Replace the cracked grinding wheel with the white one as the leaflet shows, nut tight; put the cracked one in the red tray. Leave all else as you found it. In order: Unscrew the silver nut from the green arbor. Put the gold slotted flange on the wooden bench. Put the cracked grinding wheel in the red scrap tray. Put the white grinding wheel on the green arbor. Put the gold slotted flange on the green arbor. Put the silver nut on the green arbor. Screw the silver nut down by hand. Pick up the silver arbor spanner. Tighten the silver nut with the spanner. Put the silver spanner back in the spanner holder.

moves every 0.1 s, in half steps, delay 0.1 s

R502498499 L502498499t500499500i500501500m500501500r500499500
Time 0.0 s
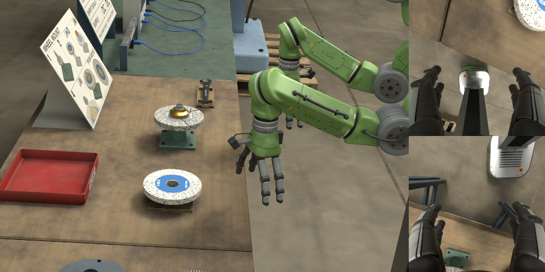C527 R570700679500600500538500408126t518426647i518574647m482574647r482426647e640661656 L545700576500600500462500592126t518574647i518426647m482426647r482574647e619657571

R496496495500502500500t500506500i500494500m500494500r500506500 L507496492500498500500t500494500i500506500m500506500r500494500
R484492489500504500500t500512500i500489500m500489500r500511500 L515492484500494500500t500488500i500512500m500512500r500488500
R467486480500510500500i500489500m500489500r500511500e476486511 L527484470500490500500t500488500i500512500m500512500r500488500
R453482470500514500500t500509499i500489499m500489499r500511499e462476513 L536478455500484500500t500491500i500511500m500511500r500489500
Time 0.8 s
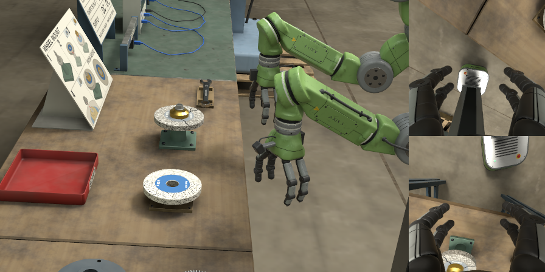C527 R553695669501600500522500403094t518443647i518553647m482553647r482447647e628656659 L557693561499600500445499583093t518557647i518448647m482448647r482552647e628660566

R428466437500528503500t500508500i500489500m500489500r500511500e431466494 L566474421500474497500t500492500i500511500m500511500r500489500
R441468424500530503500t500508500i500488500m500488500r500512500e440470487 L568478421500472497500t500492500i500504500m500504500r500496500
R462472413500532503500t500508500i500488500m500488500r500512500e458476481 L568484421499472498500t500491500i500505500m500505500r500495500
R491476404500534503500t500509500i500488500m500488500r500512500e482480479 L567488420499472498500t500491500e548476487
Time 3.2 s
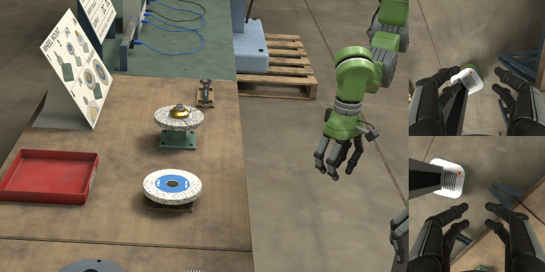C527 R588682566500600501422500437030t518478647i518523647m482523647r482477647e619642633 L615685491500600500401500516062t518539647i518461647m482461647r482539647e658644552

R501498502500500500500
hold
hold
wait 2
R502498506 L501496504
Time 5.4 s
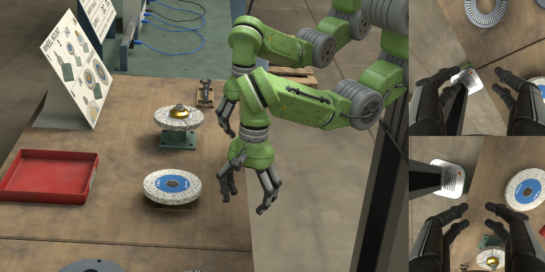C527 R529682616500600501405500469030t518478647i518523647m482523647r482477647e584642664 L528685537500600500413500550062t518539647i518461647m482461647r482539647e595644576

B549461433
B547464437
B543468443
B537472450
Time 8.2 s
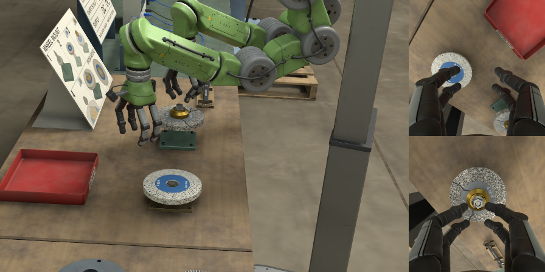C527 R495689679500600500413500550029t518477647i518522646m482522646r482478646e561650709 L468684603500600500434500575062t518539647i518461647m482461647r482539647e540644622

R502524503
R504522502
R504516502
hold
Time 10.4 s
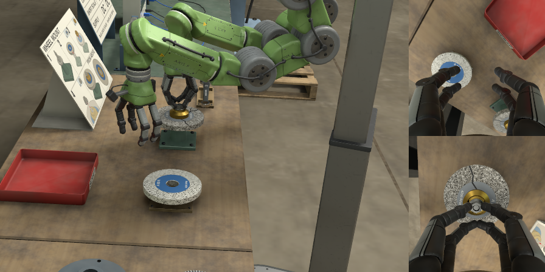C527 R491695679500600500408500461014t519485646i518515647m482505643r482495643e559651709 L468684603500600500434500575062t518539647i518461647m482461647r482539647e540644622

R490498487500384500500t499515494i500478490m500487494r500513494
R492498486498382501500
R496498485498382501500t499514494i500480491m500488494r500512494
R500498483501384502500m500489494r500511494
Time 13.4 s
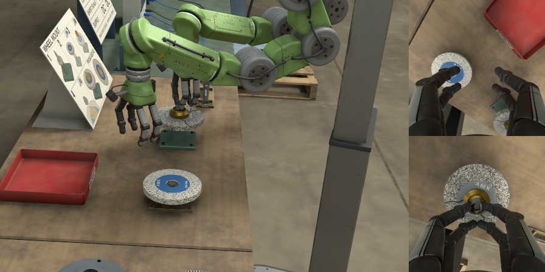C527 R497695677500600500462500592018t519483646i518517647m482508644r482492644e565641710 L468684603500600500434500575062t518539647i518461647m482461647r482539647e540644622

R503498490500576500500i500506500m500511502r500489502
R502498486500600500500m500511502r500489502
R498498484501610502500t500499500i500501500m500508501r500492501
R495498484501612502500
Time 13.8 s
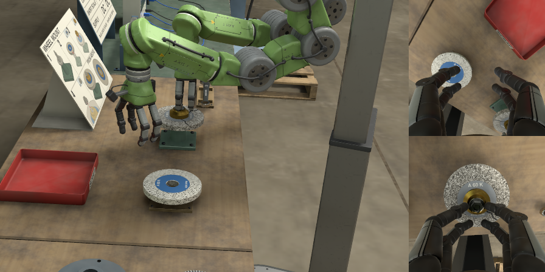C527 R497695675501600500515500599029t519478647i518523647m482517646r482483646e564644709 L468684603500600500434500575062t518539647i518461647m482461647r482539647e540644622

R492498486500612500500
R490498490498612501500
R488500494500610500500
R488500497500610500500
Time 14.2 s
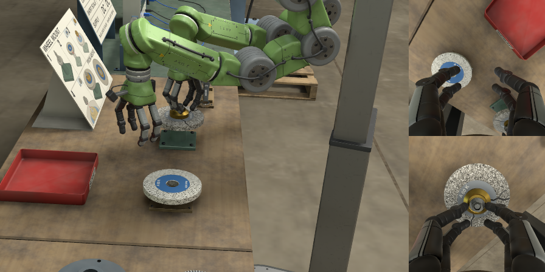C527 R495695672500600500585500553029t519478647i518523647m482521646r482479646e561648707 L468684603500600500434500575062t518539647i518461647m482461647r482539647e540644622

R486498501501610502500
R487498502501610502500
R486498505500612500500
R487498510498612501500
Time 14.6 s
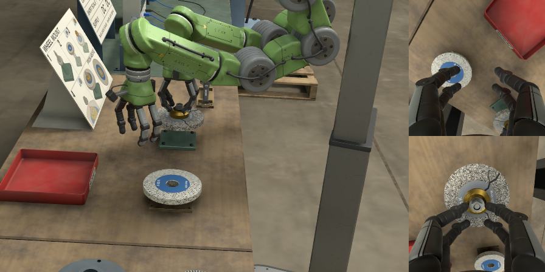C527 R491695671500600500596500472029t519478647i518523647m482521646r482479646e557651705 L468684603500600500434500575062t518539647i518461647m482461647r482539647e540644622

R490500513500610500500
R492500516500610500500e494506505
R496498518500612500500
R502498519500612500500
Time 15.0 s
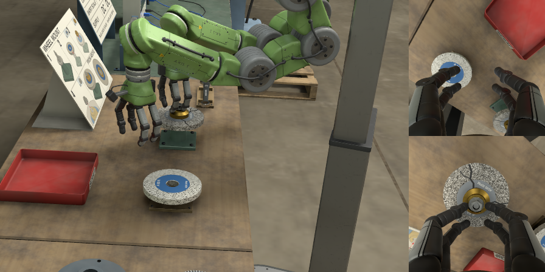C527 R488695673500600500543500410029t519478647i518523647m482521646r482479646e555654706 L468684603500600500434500575062t518539647i518461647m482461647r482539647e540644622

R503498518500610500500
R505498516500610500500e505504506
R510500517500612500500e512496509
R514500515500612500500e512500506
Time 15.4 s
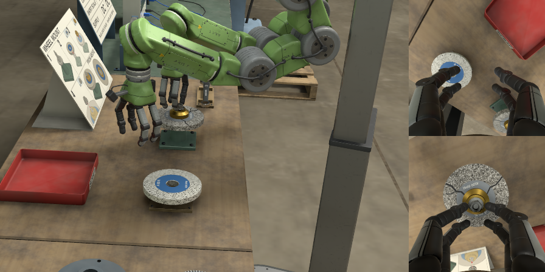C527 R488695677500600499460500408029t519478647i518523647m482521646r482479646e555656707 L468684603500600500434500575062t518539647i518461647m482461647r482539647e540644622

R515500514500612500500e513502508
R517500510500610500500e515498506
R519498506502610499500e512500503
R520498503502612499500e511506502
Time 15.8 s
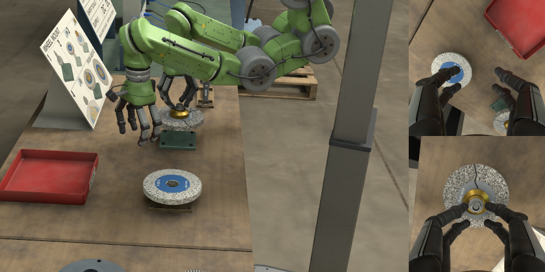C527 R491695680500600499405500469029t519478647i518523647m482521646r482479646e559656709 L468684603500600500434500575062t518539647i518461647m482461647r482539647e540644622

R519498498500612500500e512510503
R516500495500604500500e507514500 Le500500500
R512500496500564500500
hold
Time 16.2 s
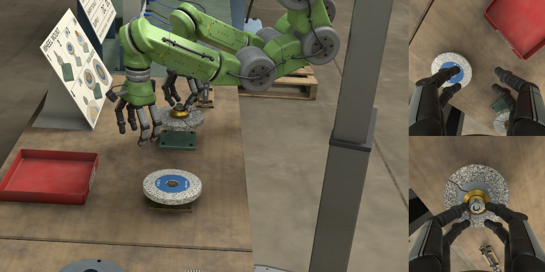C527 R494695679500600500413500549029t519478647i518523647m482521646r482479646e561658709 L468684603500600500434500575062t518539647i518461647m482461647r482539647e540644622

hold
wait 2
Rt499503500i500497500m500498501r500502501
Rt499505500i500494500m500496501r500504501
Rm500496500r500504500
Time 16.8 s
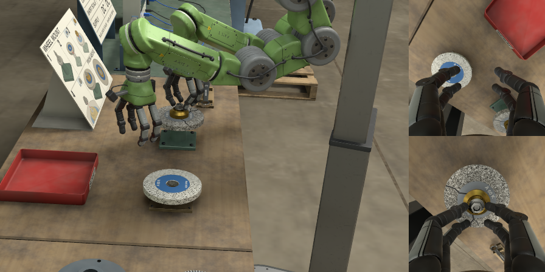C527 R495695679500600500418500557028t519478647i518522647m482521646r482479646e561658709 L468684603500600500434500575062t518539647i518461647m482461647r482539647e540644622

R501498502500498500500t500505500i500494500m500494500r500506500
Rt500505500i500494500m500494500r500506500
R502500503500496500500t500504499i500494498m500494498r500506498
R502500503500488500500t500507497i500489495m500491496r500509496
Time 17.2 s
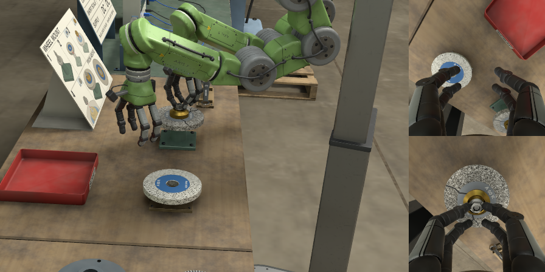C527 R495695679500600500417500556019t518483647i518517647m482515647r482485647e561658709 L468684603500600500434500575062t518539647i518461647m482461647r482539647e540644622

R500500503500478500500t500508496i500488494m500491495r500509495
R496500505500456500500t500512496i500484494m500489496r500511496
R494498505500434500500i500484494
R489498506500410500500t500513495i500483494m500492497r500508497
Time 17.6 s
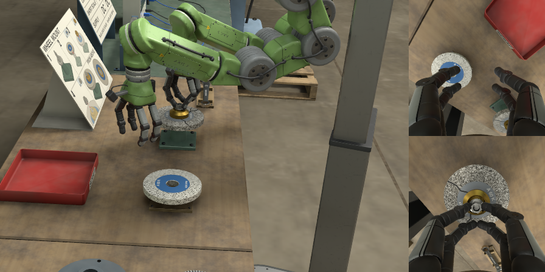C527 R494695680500600500408500539016t518484646i518515646m482507643r482493643e560657709 L468684603500600500434500575062t518539647i518461647m482461647r482539647e540644622

R487500502498392501500t500513494i500482493m500491496r500509496
R484500499498386501500t500514494i500481492m500490495r500510495
R485498496500384500500t500515494i500480492m500489495r500511495
R487498492501382502500t500516493i500478491m500488494r500512494
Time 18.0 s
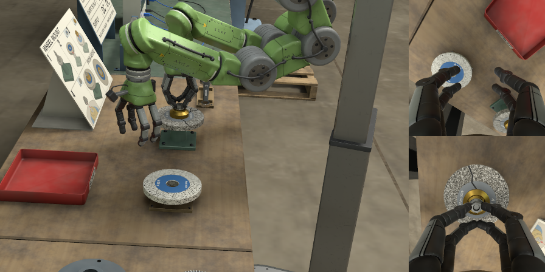C527 R491695680500600500407500464015t519484647i518515646m482506643r482494643e559654709 L468684603500600500434500575062t518539647i518461647m482461647r482539647e540644622

R489498488501382502500
R492498486500384500500t499518492i500476489m500486493r500514493
R496500485500382500500
R499498486500382500500
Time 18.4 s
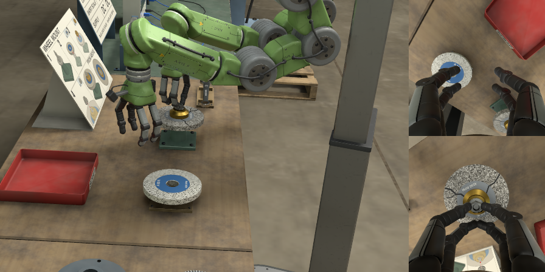C527 R488695677500600500470500405014t519484647i518515646m482506643r482494643e556650707 L468684603500600500434500575062t518539647i518461647m482461647r482539647e540644622

R504498485500384500500e501478494
R506498485498382501500e505476496
R510498487500382503500e509478498
R514498489500382503500t500516493i501477490m500487494r500513494
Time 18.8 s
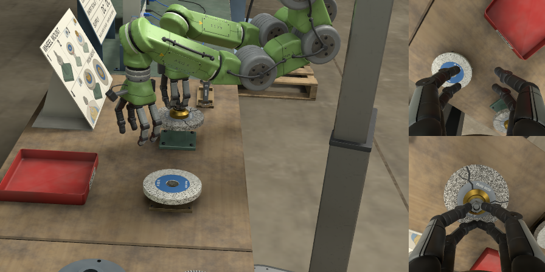C527 R489695673501600499555499417014t518485646i518515647m482505643r482495643e557645706 L468684603500600500434500575062t518539647i518461647m482461647r482539647e540643622

R516500491500382500500
R519500496500382500500
R520498500498382501500t500514493i501478490m500489494r500511494
R520498503498384501500t500514494i501478491r500511495
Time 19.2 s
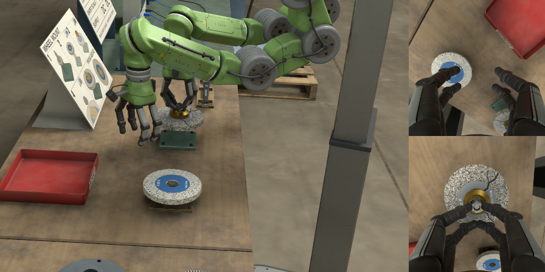C527 R492695671501600500600499491014t518485646i518515647m482505643r482495643e559642706 L468684603500600500434500575062t518539647i518461647m482461647r482539647e540643622

R519500508500382503500i501479491m500490495
R517500512498382501500i501478491m500489495
R514500515500382500500e513500508
R510500517500384500500e512508509
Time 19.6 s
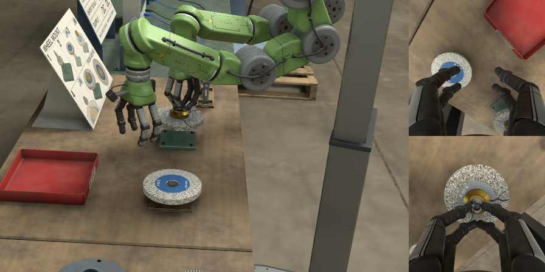C527 R495694673500600500569500572014t518485646i518515647m482506643r482494644e563639708 L468684603500600500434500575062t518539647i518461647m482461647r482539647e540643622

R507498520500384500500t500514494i501480491m500490495r500510495e510506510
R503498520499382498500i501480491e506506508
R499498518497390500500t500514494i501481491r500509495e503504508
R500500513498432501500i501481492m500491496e502502503
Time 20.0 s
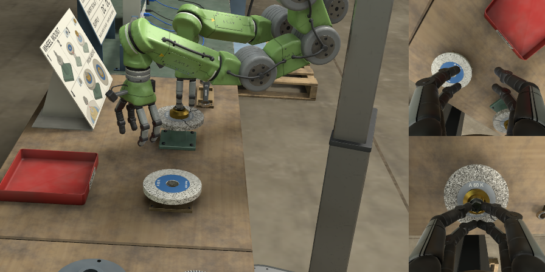C527 R497694676500600501488499599014t518485647i518515647m482506644r482494644e565640710 L468684603500600500434500575062t518539647i518461647m482461647r482539647e540644622

Ri501481492e501502502
R502498503500496500500
Ri501480492m500490495r500510495
hold
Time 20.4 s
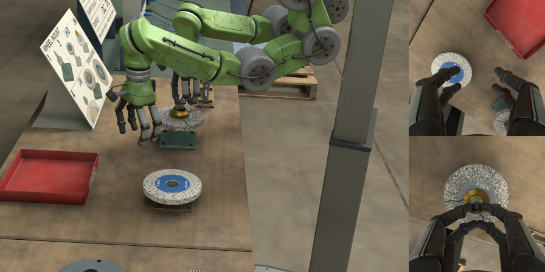C527 R496694678500600500458500591014t519485647i518515647m482506644r482494643e565640711 L468684603500600500434500575062t518539647i518461647m482461647r482539647e540644622

Rt500511495i501485494m500492496r500508496
R503500500500502500500t500504499i500495498m500497499r500503499
Rt500499500i500501500m500501500r500499500
R504500502500504500500t500499500i500502500m500501500r500499500
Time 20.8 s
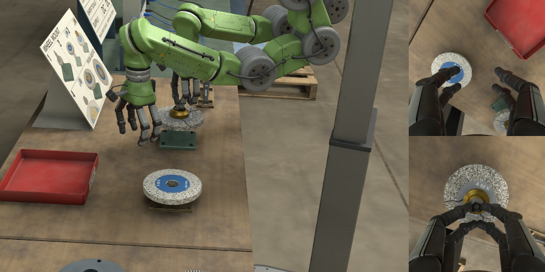C527 R496694677500600501459499591015t519484647i518515647m482506644r482494644e565640711 L468684603500600500434500575062t518539647i518461647m482461647r482539647e540644622

R503500500500508500500t500498500i500502500m500502500r500498500
R503498498500526500500t500498500i500503500m500502500r500498500
R504498495500548500500t500495500i500506500m500508501r500492501
R504500489500578500500t500494500m500511502r500489502
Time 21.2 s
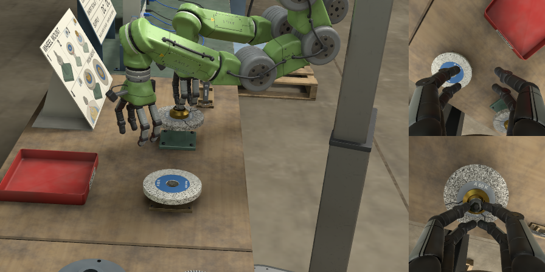C527 R496694677500600501473499596021t519481647i518518647m482508644r482491644e565641710 L468684603500600500434500575062t518539647i518461647m482461647r482539647e540644622

R504500485500604500500t500496499m500511502r500489502
R500498483500614500500t500500499m500508502r500492502
R495498484501616502500
R492500486501616502500
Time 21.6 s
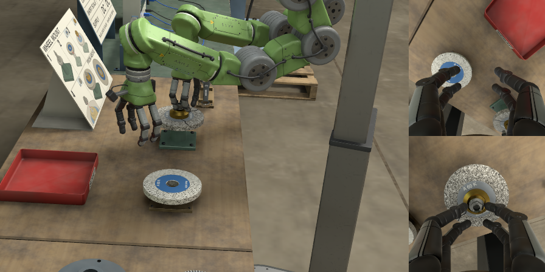C527 R496694674501600500548499588029t519477646i518522647m482520646r482480646e563644709 L468684603500600500434500575062t518539647i518461647m482461647r482539647e540644622

R490500490498616501500
R486498495498616501500m500501500r500499500
R486498498500616500500
R486498501500616500500
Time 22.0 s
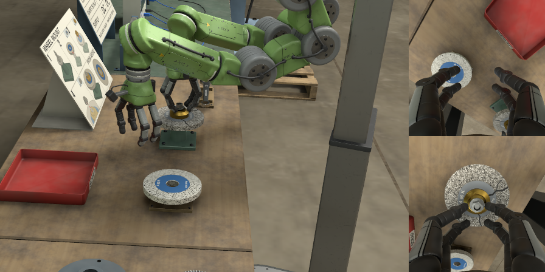C527 R493694671500600500598500519029t519478646i518522647m482521647r482479647e560648707 L468684603500600500434500575062t518539647i518461647m482461647r482539647e540644622

R485498504500616500500
R486498508500616500500
R488500511500616500500
R489500516500616500500
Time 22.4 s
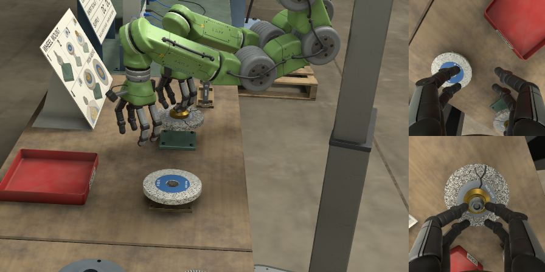C527 R489694672500600500576500435029t519478646i518522647m482522647r482478647e556652705 L468684603500600500434500575062t518539647i518461647m482461647r482539647e540644622

R493498518500616500500
R499498518500616500500
R502498519501616502500e502506506
R506500518500616500500e506500508
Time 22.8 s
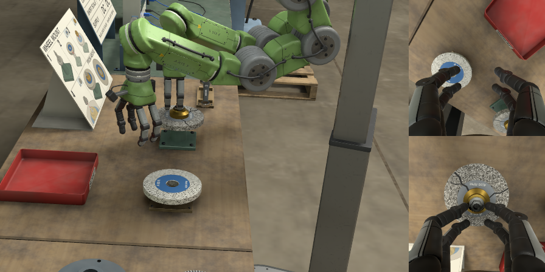C527 R488694676500600500498500400029t519478646i518522647m482522647r482478647e554655706 L468684603500600500434500575062t518539647i518461647m482461647r482539647e540644622

R510500517500614500500e508502507
R513500518500616500500e512498509
R515498514500616500500e512498506
R517498510500616500500e513498508
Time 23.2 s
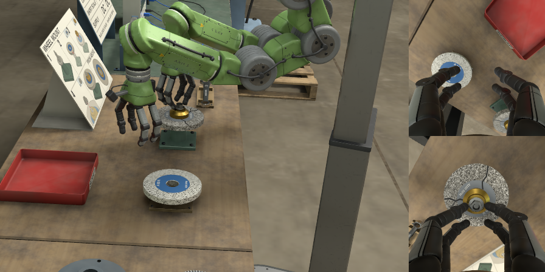C527 R489694679500600500422500438029t519478646i518522647m482522647r482478647e557655708 L468684603500600500434500575062t518539647i518461647m482461647r482539647e540643622

R518500507500608500500e514498505
R512498503500566500500
R506498501500524500500
hold
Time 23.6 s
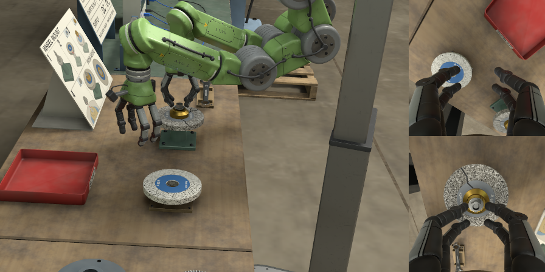C527 R492694680500600500400500496029t519478646i518522647m482522647r482478647e560655709 L468684603500600500434500575062t518539647i518461647m482461647r482539647e540643622

hold
Rt500502501i500496500m500497500r500503500
Rt500507501i500494500m500495500r500505500
R504498502500498500500t500509500m500495500
Rt500506500i500494500m500495500r500505500
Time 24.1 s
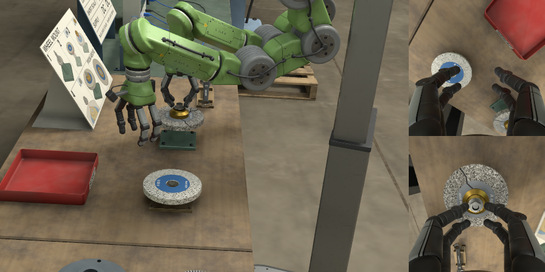C527 R492694680500600500400500496024t519480647i518520647m482520647r482480647e559655709 L468684603500600500434500575062t518539647i518461647m482461647r482539647e540643622

R501500502500498500500t500501499i500495499m500495500r500505500
R500500503500496500500t500502499i500498499m500499500r500501500
R500500503500488500500t500509497i500491496m500492497r500508497
R498500501500478500500t500516494i500483493m500484493r500515493
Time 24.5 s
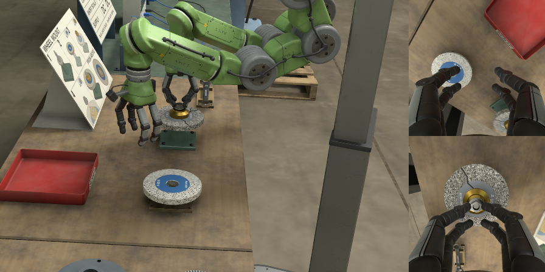C527 R492694680500600500400500494017t519483647i518516647m482515647r482485647e559655709 L468684603500600500434500575062t518539647i518461647m482461647r482539647e540643622

R496498501500456500500t500519492i500477490m500479490r500520490
R492498499498434501500m500485492
R489500496498412501500i500476489m500488494r500512494
R488498491501396502500t499518492
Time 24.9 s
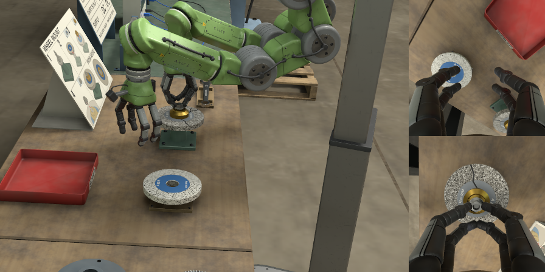C527 R491694680500600500407500462015t519485647i518515647m482505643r482494642e558654709 L468684603500600500434500575062t518539647i518461647m482461647r482539647e540643622

R490498490501390502500
R493498488500388500500
R496500485500388500500
R499500486500388500500e497474492
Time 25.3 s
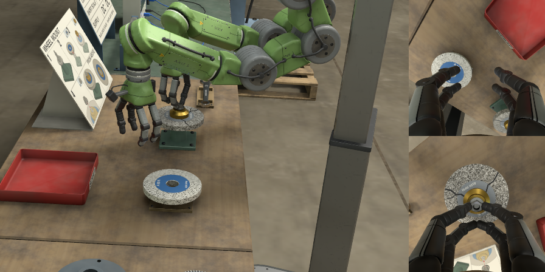C527 R488694677500600500464500407015t519485647i518516647m482505643r482494642e557650708 L468684603500600500434500575062t518539647i518461647m482461647r482539647e540643622

R504500485500388500500
R506500485500388500500
R510500487500388500500
R512500489500388503500t500516493m500489495r500511495
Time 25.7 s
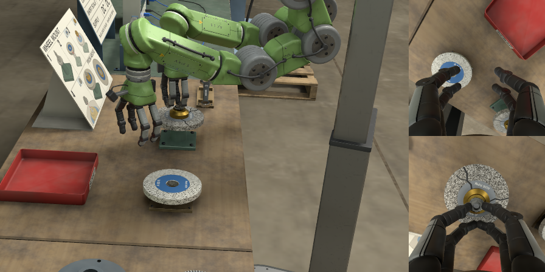C527 R488694673501600500547499412015t519485647i518516647m482505643r482494642e556645706 L468684603500600500434500575062t518539647i518461647m482461647r482539647e540643622

R516500491500388503500
R516500495500388500500
R517500500500388500500i500477489m500490495r500510495
R520500503501388502500t500515494i500477490r500510496
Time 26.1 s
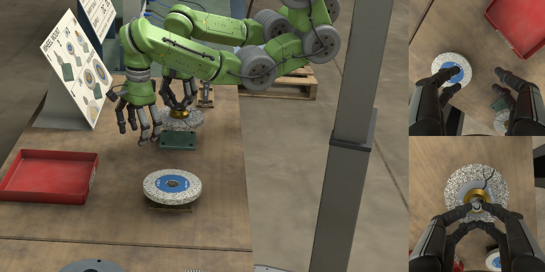C527 R491694671501600500597499477015t519486647i518516647m482505643r482494643e558642706 L468684603500600500434500575062t518539647i518461647m482461647r482539647e540643622

R519500506500388503500t500514494i500477490m500491496r500509496e519480508
R517500510498388501500i500478490m500492496e517486510
R515500514498388501500t499513494r500508496e514500509
R512500516500388500500t499513495i500479491e514508509
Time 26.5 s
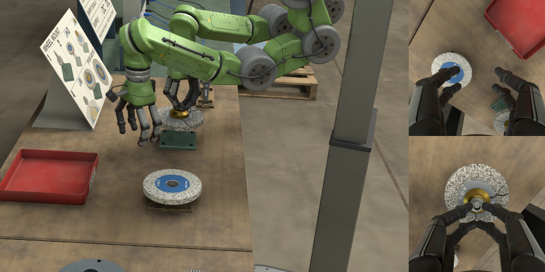C527 R495694672501600500581499558015t519486647i518517647m482505643r482494643e562639708 L468684603500600500434500575062t518539647i518461647m482461647r482539647e540643622

R509500518500388500500m500493497r500508497e512508509
R506500518500388500500t500513495e510506510
R503500520498388501500e507504510
R500500520497394500500e503506508
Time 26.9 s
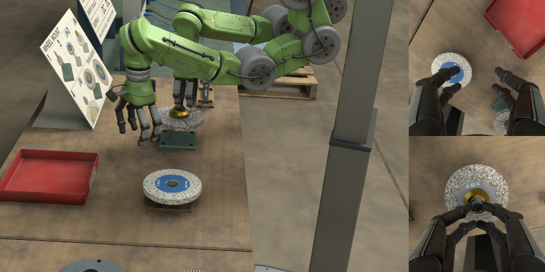C527 R497694675500600501510499600015t518486647i518517647m482506643r482494643e565640710 L468684603500600500434500575062t518539647i518461647m482461647r482539647e540644622

R500500513500436500500t500512495i500481492m500494497r500506497e500506503
R499500506500478500500t500511495i500482492m500495497r500505497e497504500
Ri500483493m500496498r500504498
Rt500511496
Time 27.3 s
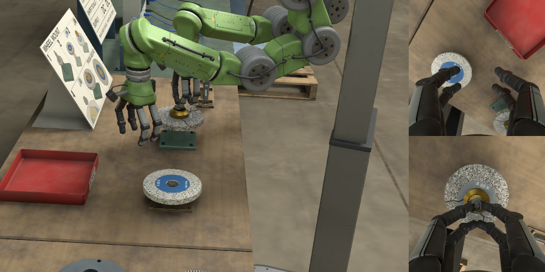C527 R496694677500600500460500591015t518485647i518516647m482506643r482494643e565641711 L468684603500600500434500575062t518539647i518461647m482461647r482539647e540644622

Rt500509497i500487495
Rt500503499i500495498m500499499r500501499
R501500502500504500500t500499500i500501500m500501500r500499500
Rt500499500i500502500m500501500r500499500
R503500500500508500500t500498500i500503500m500502500r500498500
R503500498500528500500t500498500i500503500m500502500r500498500
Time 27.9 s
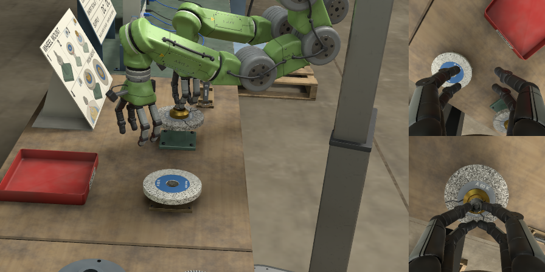C527 R496694677500600500460500592018t518483647i518517647m482507643r482492643e565641710 L468684603500600500434500575062t518539647i518461647m482461647r482539647e540644622

R505500494500550500500t500495500i500506500m500508501r500493501
R504498489500578500500t500494499i500504500m500510502r500490502
R504498485500600500500m500511503r500490503
R499500486501608502500t500499499r500492502
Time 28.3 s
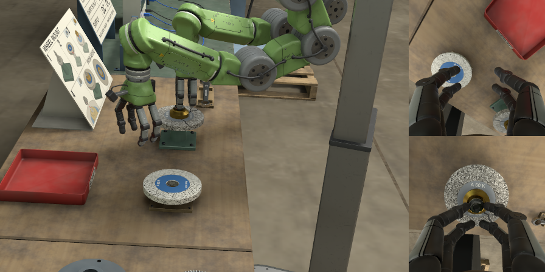C527 R497694676500600500497500600027t518479647i518522647m482513644r482487644e565643710 L468684603500600500434500575062t518539647i518461647m482461647r482539647e540644622

R496500485501610502500t500501500m500505502
R493498488500610500500r500497501
R490498490500610500500m500502500
R487500492500610500500
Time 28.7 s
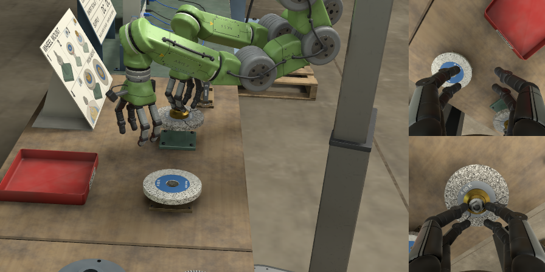C527 R495694672500600500572499570029t518478646i518522647m482521647r482479646e562647708 L468684603500600500434500575062t518539647i518461647m482461647r482539647e540644622

R486500495500610500500
R487498500500612500500
R485498504500610500500
R485498506500610503500
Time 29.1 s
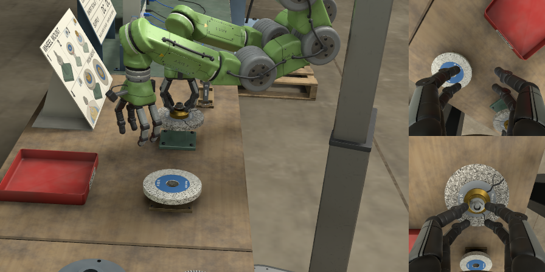C527 R492694671501600500600499492028t518478647i518522647m482522646r482478647e558650706 L468684603500600500434500575062t518539647i518461647m482461647r482539647e540644622

R487498510501610502500
R492500513500610500500
R492500516500610500500
R495500516500610500500
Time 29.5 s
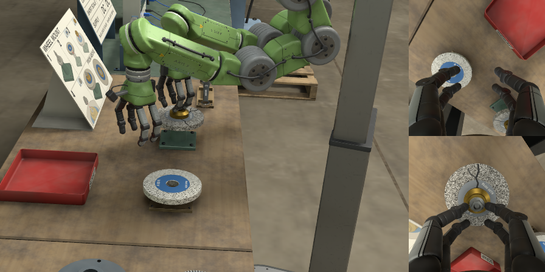C527 R489694673500600500561500421028t518478647i518522647m482522646r482478647e555653705 L468684603500600500434500575062t518539647i518461647m482461647r482539647e540644622

R499498518500610500500e499506506
R504498519500610500500e506500508
R506498518500610500500e508500507
R510500517500612500500e510500507
